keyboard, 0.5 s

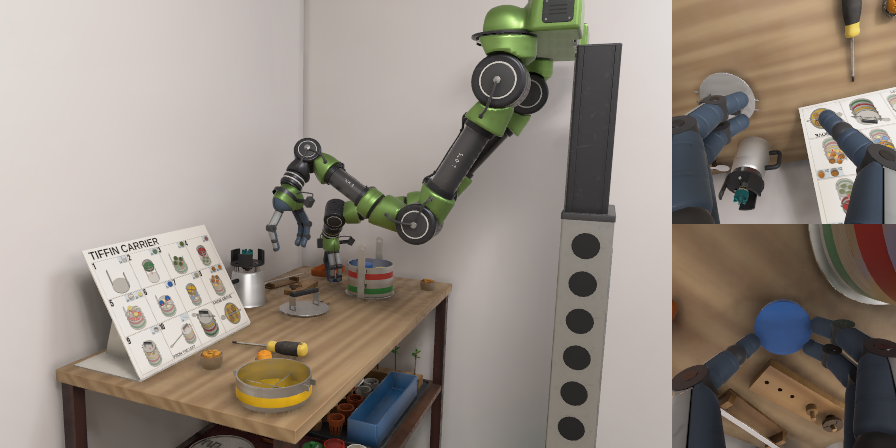R -7 482 1954, 6 100 1, 31 -1 -95, 42, tips 0 -31 145, 12 32 146, -12 24 146. L -119 286 1503, 1 100 1, -70 2 -72, 65, tips 0 42 146, 12 -41 147, -12 -40 147. Base. Camera 1342, 0 15 99, 100 -2 0

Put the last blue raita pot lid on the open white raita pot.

R> d21 r55 w79 e15 x15
